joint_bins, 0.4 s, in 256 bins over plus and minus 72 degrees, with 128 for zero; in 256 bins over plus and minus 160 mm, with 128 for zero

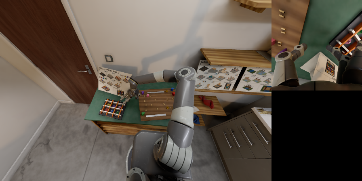R joints 20 73 62 103 -93 67 -63, 538 246 946, -3 6 -100, -48 87 6, 63, tips 0 -44 176, 30 125 157, 0 42 178, -30 125 157. Torso joints 930. Base. Camera 14 164 1791, 60 6 -79, 9 -100 0

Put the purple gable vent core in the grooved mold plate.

132 129 125 112 133 134 62 107 128 128 128 128 128 128 128 128 128 128 128 128 128 128 128 128
